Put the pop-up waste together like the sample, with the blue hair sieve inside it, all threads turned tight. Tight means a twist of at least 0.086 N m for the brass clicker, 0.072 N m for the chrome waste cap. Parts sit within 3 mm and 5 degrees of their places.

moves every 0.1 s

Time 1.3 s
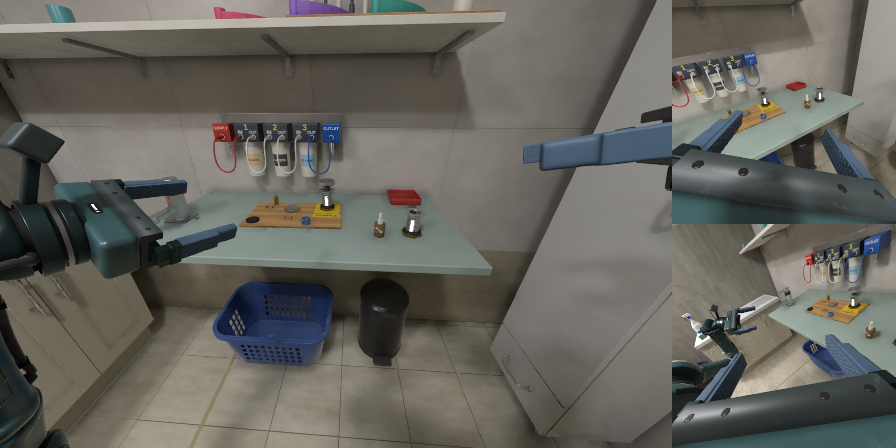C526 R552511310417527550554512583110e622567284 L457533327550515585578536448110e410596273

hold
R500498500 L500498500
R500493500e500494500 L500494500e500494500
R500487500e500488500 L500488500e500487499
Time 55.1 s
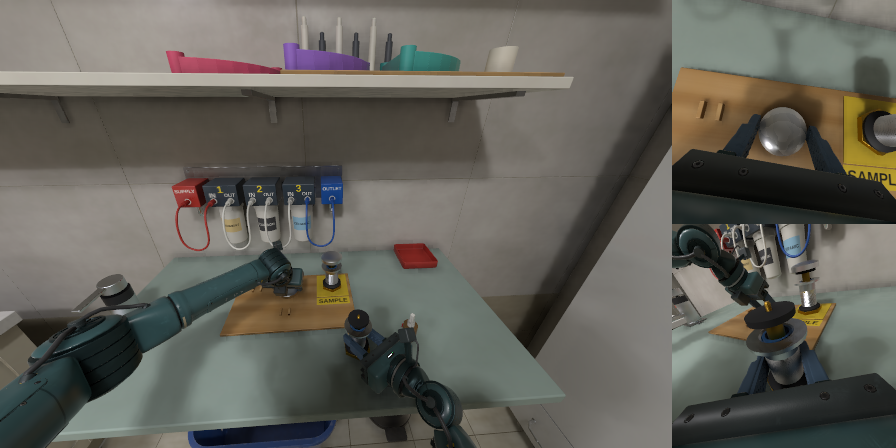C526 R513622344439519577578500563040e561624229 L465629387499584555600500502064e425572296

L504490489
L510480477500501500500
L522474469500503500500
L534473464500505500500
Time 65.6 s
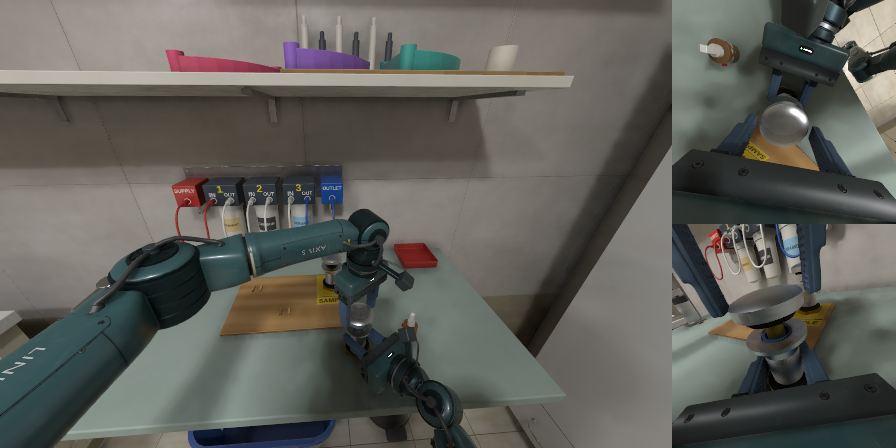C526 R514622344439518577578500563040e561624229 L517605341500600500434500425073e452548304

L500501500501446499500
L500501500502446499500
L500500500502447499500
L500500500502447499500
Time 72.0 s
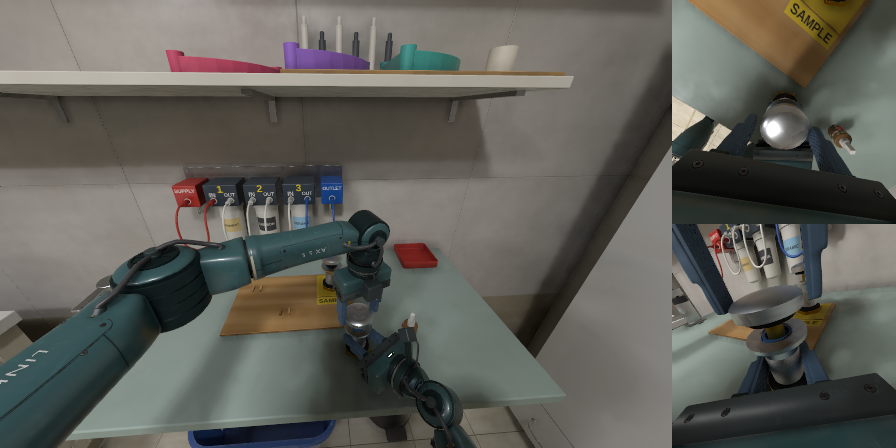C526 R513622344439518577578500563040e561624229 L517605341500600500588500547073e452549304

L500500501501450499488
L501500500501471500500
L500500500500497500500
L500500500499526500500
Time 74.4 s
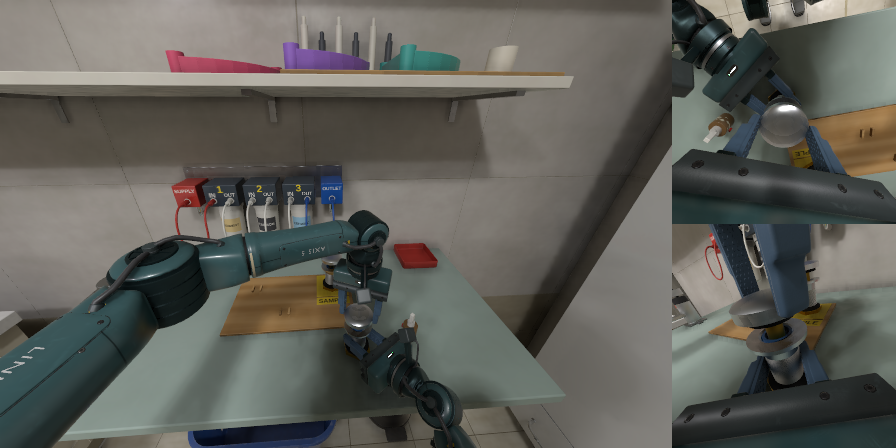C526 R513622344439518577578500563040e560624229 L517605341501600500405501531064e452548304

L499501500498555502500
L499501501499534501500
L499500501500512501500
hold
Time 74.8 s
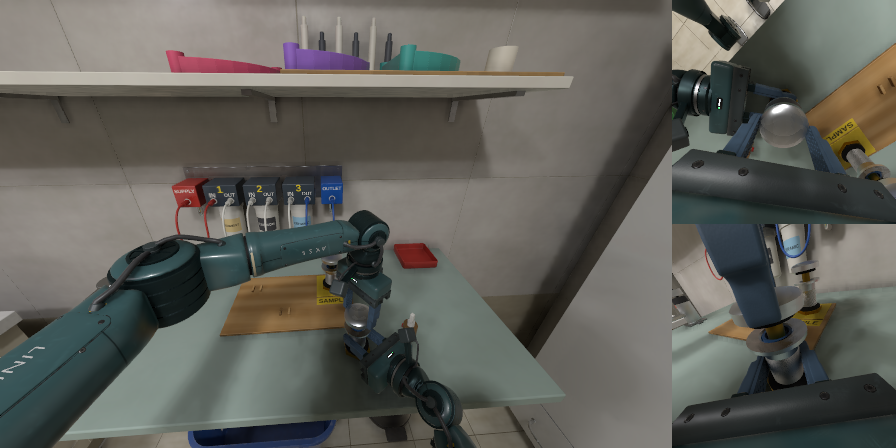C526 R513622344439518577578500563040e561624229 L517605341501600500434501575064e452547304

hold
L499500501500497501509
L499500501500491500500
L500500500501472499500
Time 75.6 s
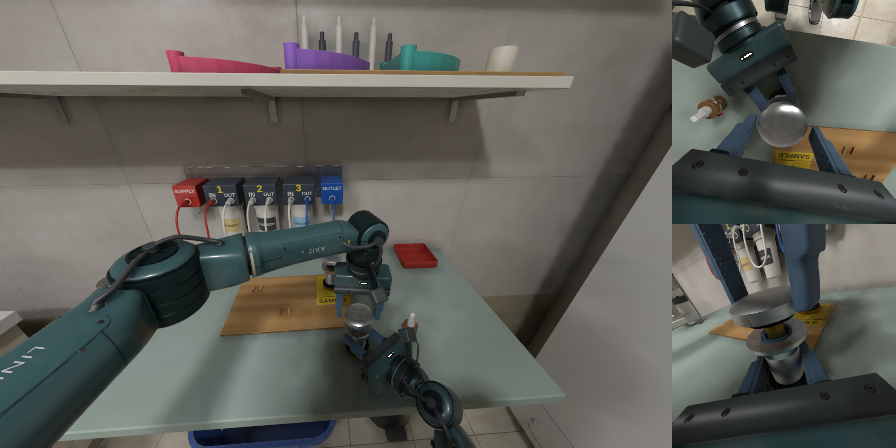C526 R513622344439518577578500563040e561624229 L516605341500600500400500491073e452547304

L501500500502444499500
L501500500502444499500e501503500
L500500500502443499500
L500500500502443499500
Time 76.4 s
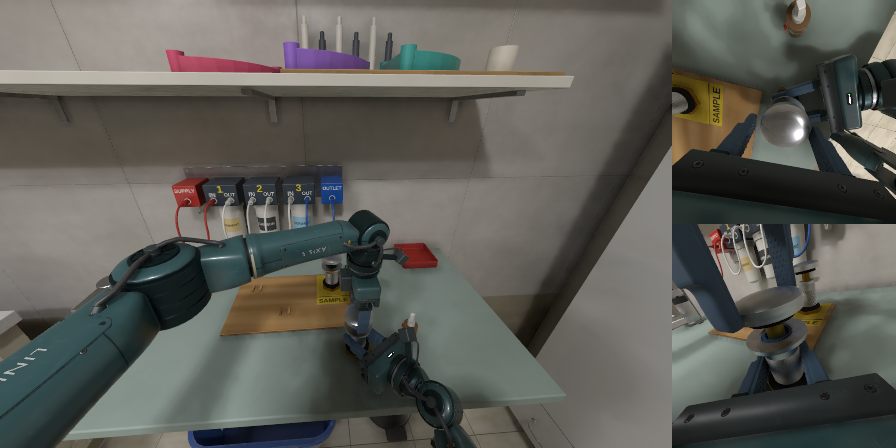C526 R513622344439518577578500563040e561624229 L517605341500600500523500403073e452548304

L501500500502443499500
L500500500502443499500
L500500500502444499500
L500501500502444499500
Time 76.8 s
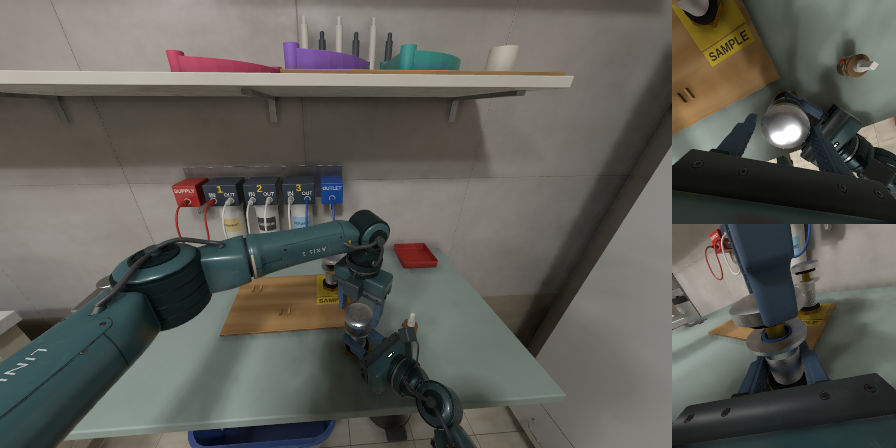C526 R513622344439518577578500563040e561624229 L517605341500600500589500454073e453548304

L500501500502444499500
L500500500502443499500
L500500500501447499487
L501500500501470499500
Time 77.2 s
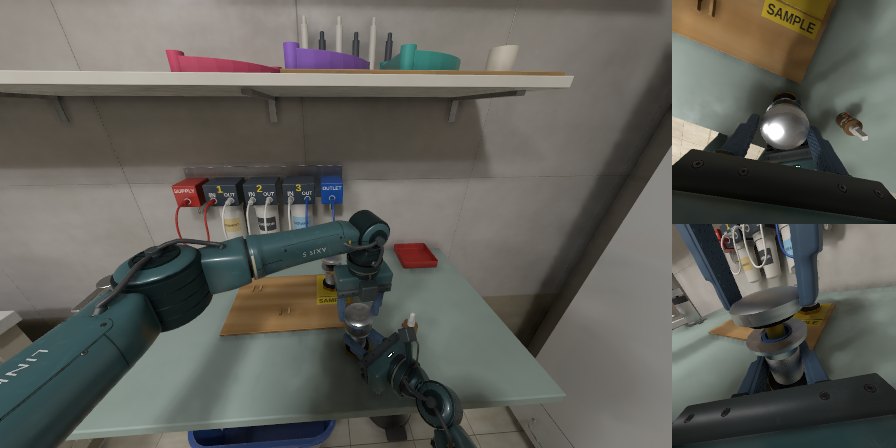C526 R513622344439518577578500563040e560624229 L517605341500600500595500530065e453549304

L500500500500497500500
L499500501499525500500
L499500501499546501500
L499500501499555501500
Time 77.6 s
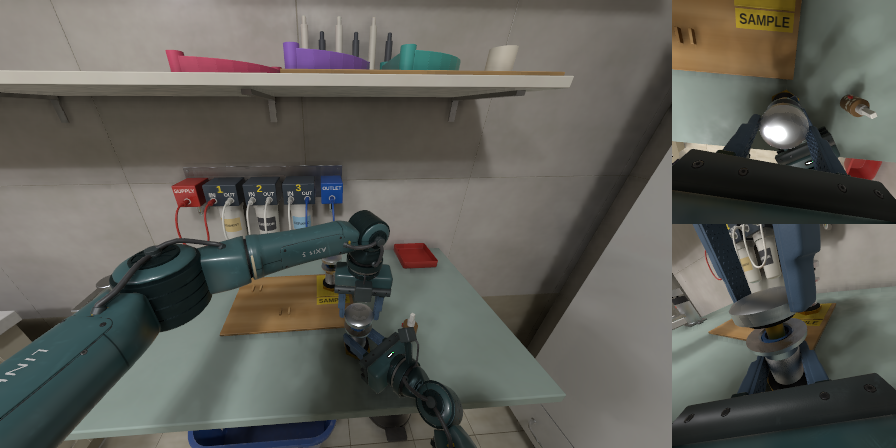C526 R513622344439518577578500563040e560624229 L517605341501600500599499485064e452549304

L499500501498556502500
L499500501498556502500
L499500501499556502500
L499500501499556502500
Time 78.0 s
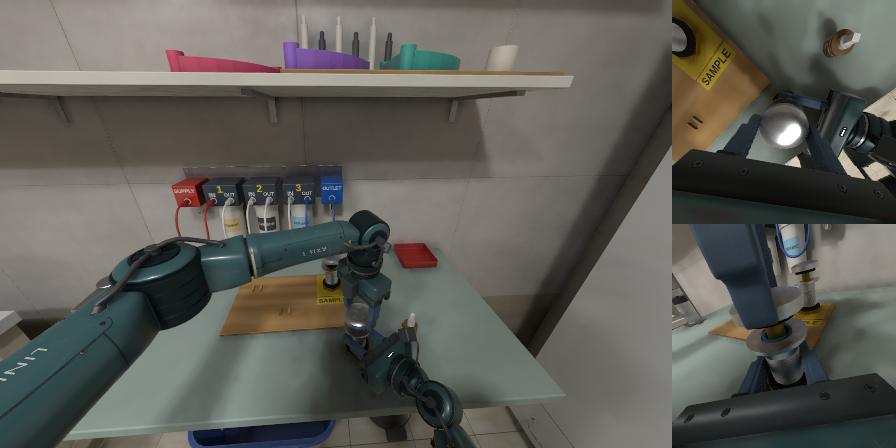C526 R513622344439518577578500562040e560624229 L517605341500600500562500422064e452548304

L499500501499556502500
L499500501498556501500
L499500501498556501500
L499500501498556501500
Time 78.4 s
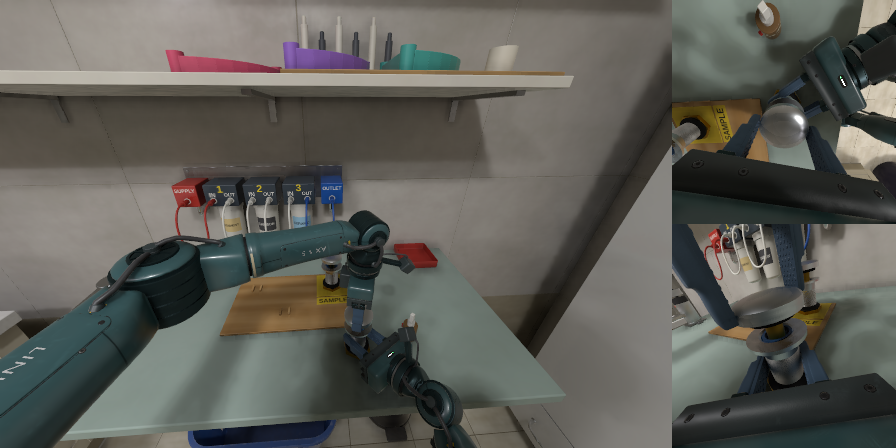C526 R513622344439519577578500562040e560624229 L517605341501600501472501404064e452548304

L499500501498556502500
L499500501498555502500e500503499
L499500500498555502500
L499500500498556502500
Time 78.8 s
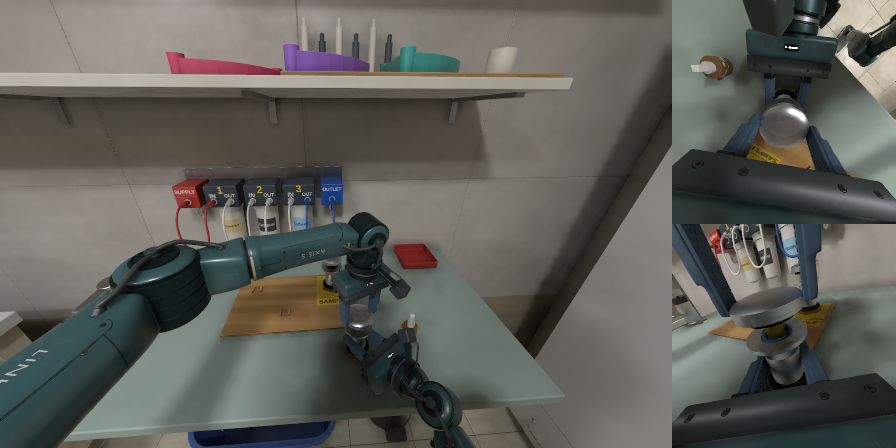C526 R513623344439518577578500562040e561624229 L517606341501600500410501457064e452549304

L499500500498556502500
L499500501498556502500
L499500501499553502500
L499500500499534502500
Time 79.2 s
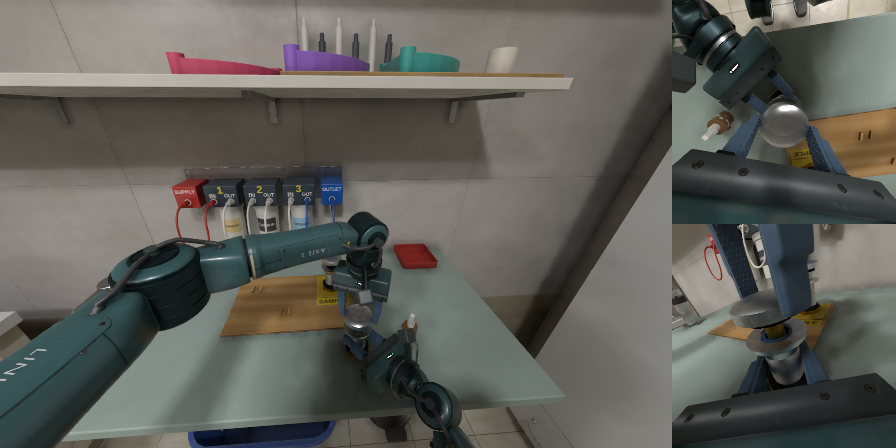C526 R513623344439518577578500562040e560624229 L517606341501600500406501533064e452549304

hold
hold
hold
R501503500499500500532 L499500500500501501520
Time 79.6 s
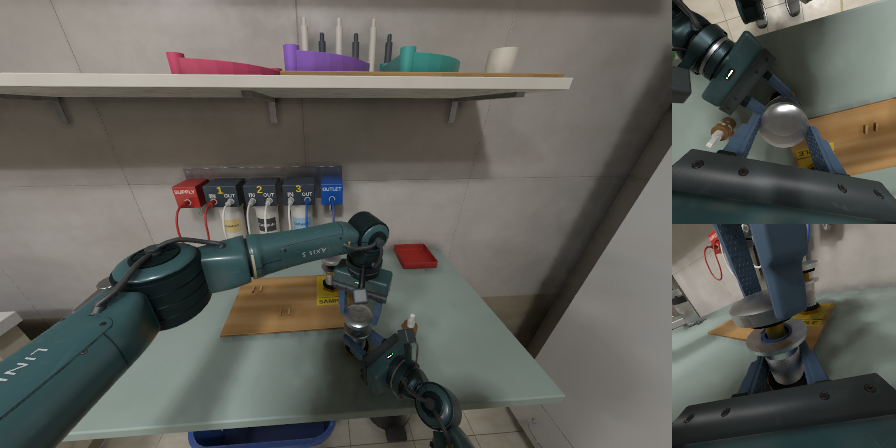C526 R513623344439518577578500562040e560624229 L517606341501600500407501537064e452548304

hold
hold
hold
hold
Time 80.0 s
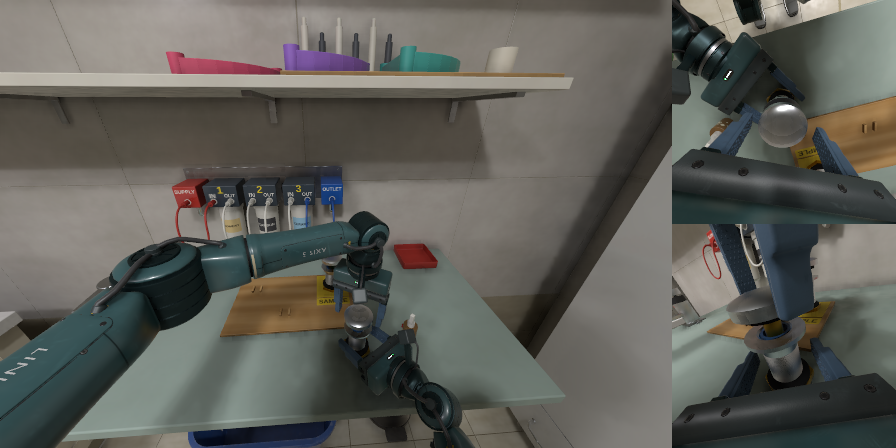C526 R514623344439519577579500562071e560623229 L516606341500600500407500538084e453548304

hold
R503498496500499500504 L500495500
R509497488 L500486500
R515493480500500500505 L498476496
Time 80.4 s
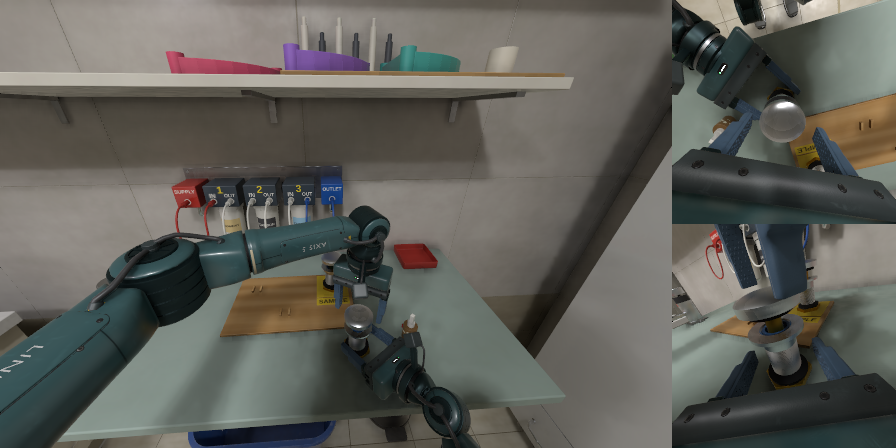C526 R516622340439519577578500563080e563623226 L516602340500600500407500538084e452547304

R519488475 L494471489
R519484474 L490473484
R517482478 L488479482
R513483483 L489485483
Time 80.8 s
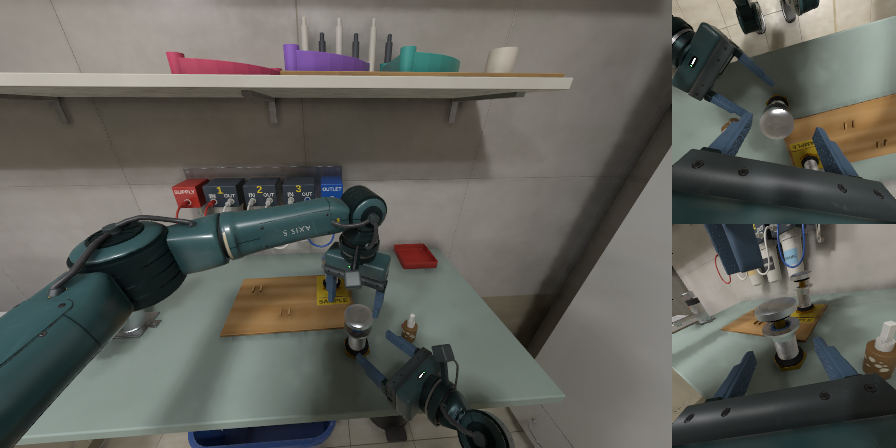C526 R525615330439519577578500562080e569620216 L512591334500600500407500538084e446541304

R509486488 L491490486
R506491492 L494494490500500500500
hold
hold
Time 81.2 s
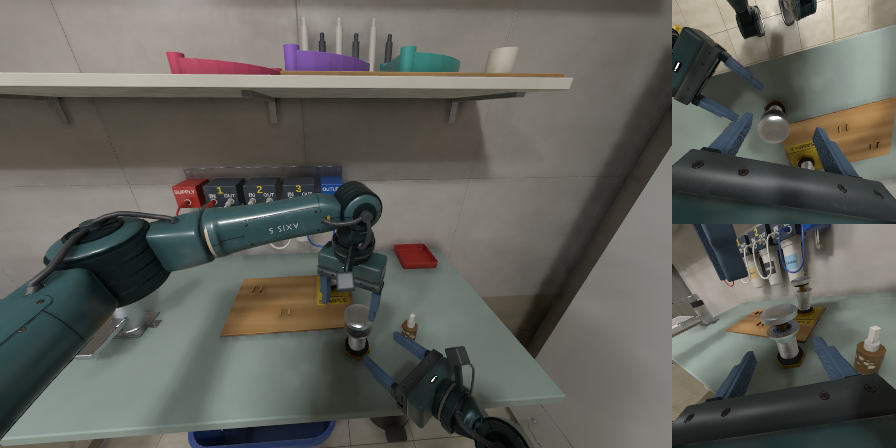C526 R527612327439519577578500562080e571619213 L510588330500600500408500538084e442539304

hold
hold
R500499500
hold
R500500500
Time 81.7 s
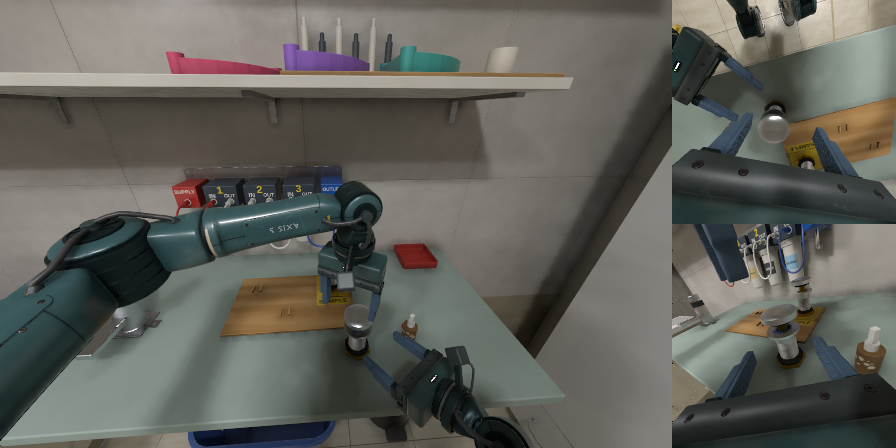C526 R527612327439519577578500562080e570619213 L510588330500600500408500538084e442539304

hold
hold
hold
hold
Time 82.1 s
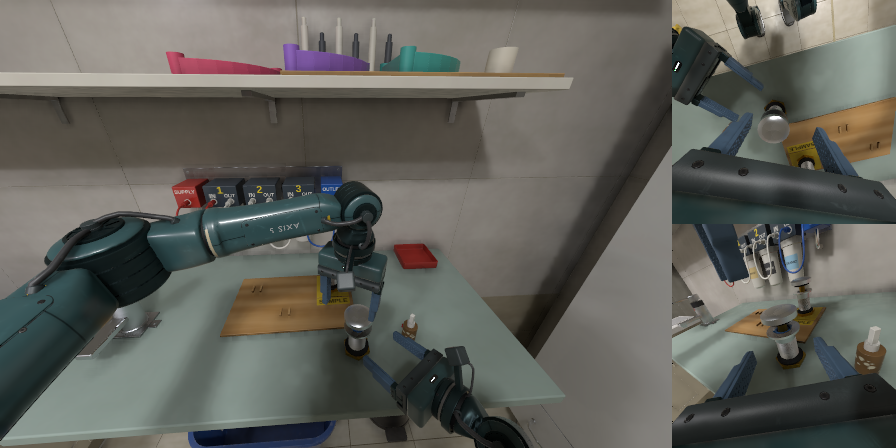C526 R527612327439519577578500562080e570619213 L510588330500600500408500538084e442539304

hold
hold
hold
hold
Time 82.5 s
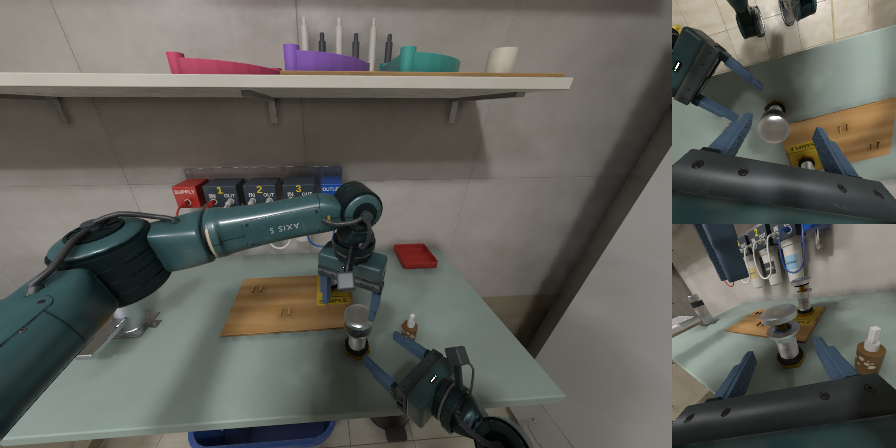C526 R527612327439519577578500562080e570619213 L510588330500600500408500538084e442539304

done
